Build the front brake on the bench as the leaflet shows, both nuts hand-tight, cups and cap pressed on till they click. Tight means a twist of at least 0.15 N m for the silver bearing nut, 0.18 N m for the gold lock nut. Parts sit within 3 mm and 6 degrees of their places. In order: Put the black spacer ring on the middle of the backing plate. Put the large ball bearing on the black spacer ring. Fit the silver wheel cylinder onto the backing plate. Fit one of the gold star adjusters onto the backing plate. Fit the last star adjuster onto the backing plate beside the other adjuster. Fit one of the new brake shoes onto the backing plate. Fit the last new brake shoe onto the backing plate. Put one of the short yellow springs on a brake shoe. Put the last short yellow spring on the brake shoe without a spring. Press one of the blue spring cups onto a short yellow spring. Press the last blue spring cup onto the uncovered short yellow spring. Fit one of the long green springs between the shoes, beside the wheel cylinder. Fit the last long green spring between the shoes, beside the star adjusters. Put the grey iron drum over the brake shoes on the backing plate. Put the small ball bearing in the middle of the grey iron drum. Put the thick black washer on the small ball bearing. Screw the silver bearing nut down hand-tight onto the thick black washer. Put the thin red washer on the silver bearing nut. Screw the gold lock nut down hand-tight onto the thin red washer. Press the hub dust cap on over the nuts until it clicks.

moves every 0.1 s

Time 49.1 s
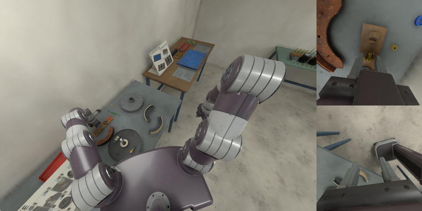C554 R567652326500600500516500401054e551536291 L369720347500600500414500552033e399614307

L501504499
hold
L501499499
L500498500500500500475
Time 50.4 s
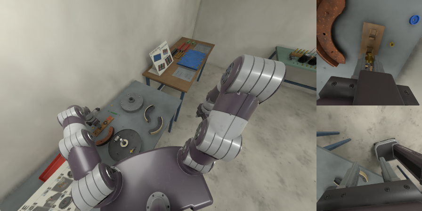C554 R567652326500600500516500401054e551536291 L369714347500600501414499552022e399606307

L501490498
hold
hold
L517495496
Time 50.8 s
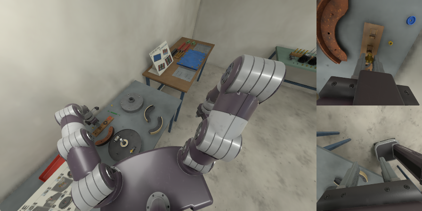C554 R567652326500600500516500401054e550536291 L369710347500600500414500552022e399604307

L535491492
L547488490
L553487488
L555487488499499499500
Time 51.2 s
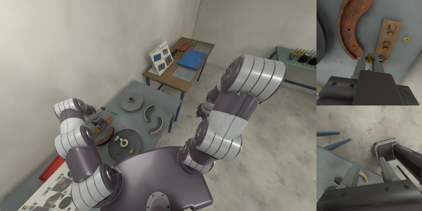C554 R567652326500600500516500401054e550536291 L386706344499600501414499552022e407591309

L554488488
L554488488
L554488488
L555487488
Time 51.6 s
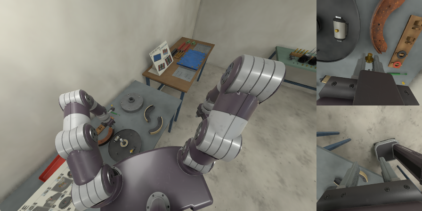C554 R567652326500600500516500401054e550536291 L409702339499600500414500551022e420580311

L554487488500499499500
L554488488
L554489487
L551490483
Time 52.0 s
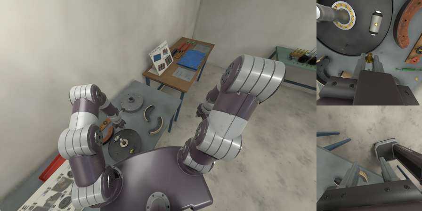C554 R567652326500600500516500401054e550536291 L431697334499600500413499550022e435573311

L549492477
L543496467
L535501459500499499500
Re500500501 L523504456e519500487
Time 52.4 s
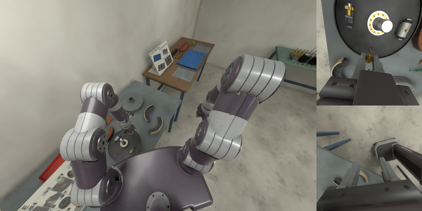C554 R567652326500600500516500401054e550536291 L447695324500600500413500550022e447569308

Re500500502 L514506457e512505473
L509507460
L507507462
L505506468
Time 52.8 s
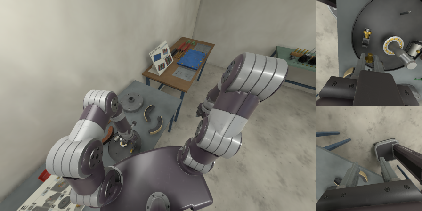C554 R567651326500600500516500401054e550535292 L453697305500600501413500549022e452570300

L503504482
L501501492
Le496503464
Le495503464
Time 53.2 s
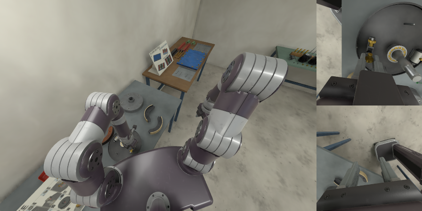C554 R567651326500600500516500401054e550535291 L454698300500600500413500549022e453571299

Le495504464
Le495504464
Le495504464
Le495504463
L499500499
Le494504463
Le494503463
L499499499e495503463
Le495503463
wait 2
L500513499500499500500
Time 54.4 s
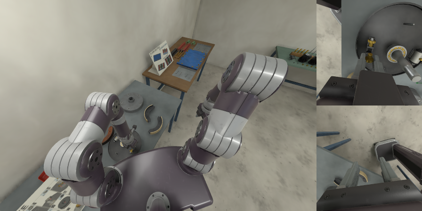C554 R567651326500600500516500401054e550535292 L454698300500600500413500549022e453571299

L500526500
L500526500
L500516500
L500508499
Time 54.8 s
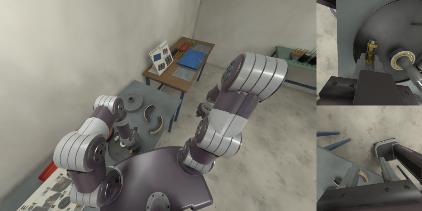C554 R567651326500600500516500401054e550535291 L454708300500600500413500549022e454580303

L499504498
L499503498
L499504498
hold
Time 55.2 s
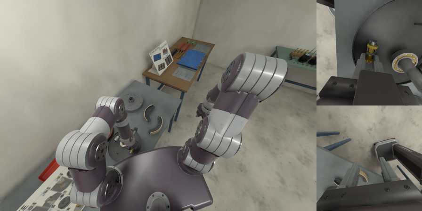C554 R567651326500600500516500401054e550535292 L454709300500600500413500549022e454582304

hold
L499502498500499500514
L499502498500500500507
L499502498500500500500
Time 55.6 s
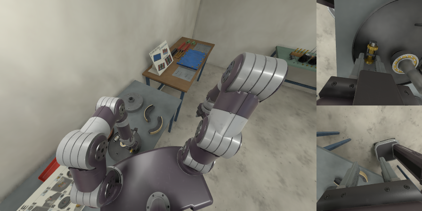C554 R567651326500600500516500401054e550535292 L454710300500600500413500549029e454583304

hold
L500498499
L500494499
L500488499
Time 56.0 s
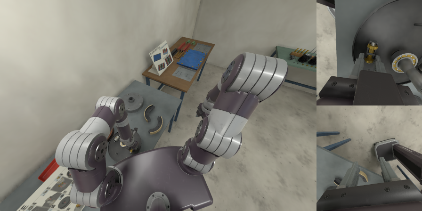C554 R567651326500600500516500401054e550535291 L454708300500600501412500548029e454582304

L499478499
L501472500500502500500
L507481505500513500500
L514495512500526500500
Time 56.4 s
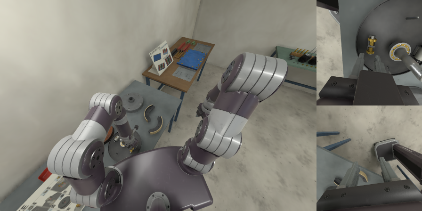C554 R567651326500600500516500401054e550535292 L455700301500600501416500555029e455573300

L518502516500533500500
Re500501500 L519503517500534500503e516504508
Re500500499 L518503516500533500500e516504513
Re500500499 L517503515500533500497e516504514
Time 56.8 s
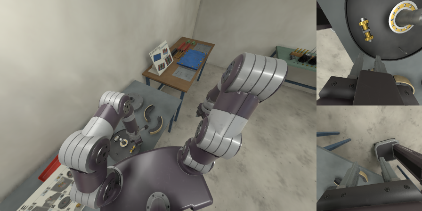C554 R567651326500600500516500401054e550535291 L463702308500600500451500587032e461574303

Re500500499 L517503515500533500500e516504514
Re500500499 L518503515500533500500e516504513
Re500500499 L518504515500533500500e516505512
Re500500499 L518504515501533500500e515505509
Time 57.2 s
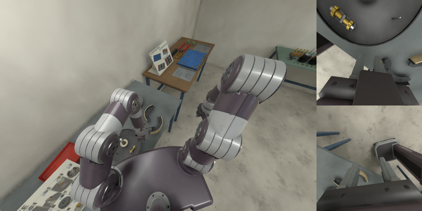C554 R567652326500600500516500401054e550536291 L472704316500600499505501600027e468577308

Re500500499 L517503515501533500500e515505509
L517503515500532500497
L518503516500533500500e512506506
Re501499502 L518503515500533499500e506504499
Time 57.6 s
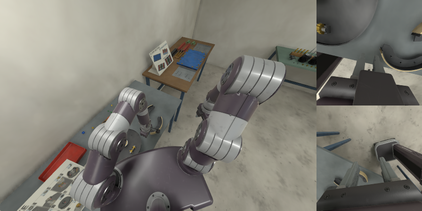C554 R567651326500600500516500401054e549536290 L479705323499600499550501586024e474579311

Re501498502 L519502516500533499500e509507500
L518502515500533499500
L518504515500533500500
L518503516501534500503
